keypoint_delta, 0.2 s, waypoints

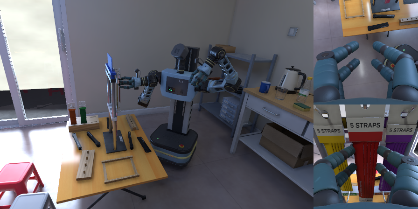R -216 389 1198, -94 2 -33, -33 0 94, 35, tips 18 -26 130, 19 26 130, -19 26 131, -19 -26 131. L 247 331 1099, -54 84 -11, -21 0 98, 22, tips 19 19 131, 19 -19 131, -19 -20 131, -19 19 130. Base. Camera 1303, 3 40 91, 100 -6 0

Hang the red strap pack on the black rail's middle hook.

R487505495494501514504501486t500522493i500463483m500463482r500537482 L500500500499500504501500495t500500500i500499500m500500500r500500500 B500500500
